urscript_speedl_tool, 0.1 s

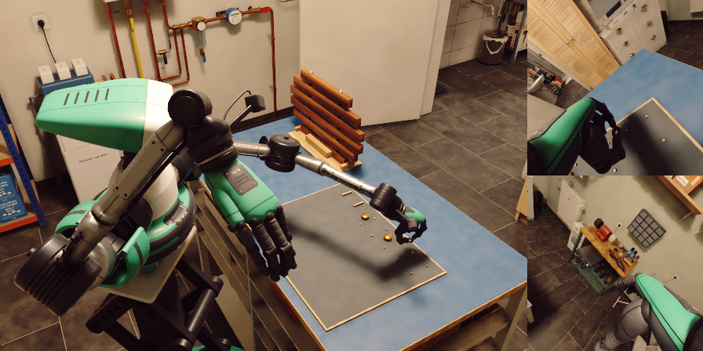R -29 502 526, 0 100 0, 70 0 -72, 96, tips 15 -12 123, 21 106 124, 4 106 125, -13 107 122, -28 104 102. L 386 1023 1063, 1 100 0, -90 1 -44, 6, tips 18 -32 107, 19 -60 108, 7 -45 64, -10 -42 57, -21 -41 52. Base. Camera 1096, -3 58 81, 100 5 0

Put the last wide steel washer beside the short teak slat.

speedl(in_tool([0.000, 0.000, 0.000, 0.00, 0.00, 0.00]), a=5) # right
rq_move(0) # right
set_thumb([0.000, 0.000, 0.000]) # right
set_index([0.000, 0.000, 0.000]) # right
set_middle([0.000, 0.000, 0.000]) # right
set_ring([0.000, 0.000, 0.000]) # right
set_little([0.000, 0.000, 0.000]) # right
speedl(in_tool([0.000, 0.000, 0.000, 0.00, 0.00, 0.00]), a=5) # left
rq_move(255) # left
set_thumb([0.000, 0.000, 0.000]) # left
set_index([0.000, 0.000, 0.000]) # left
set_middle([0.000, 0.000, 0.000]) # left
set_ring([0.000, 0.000, 0.000]) # left
set_little([0.000, 0.000, 0.000]) # left
set_base([-0.147, 0.147, 0.01])
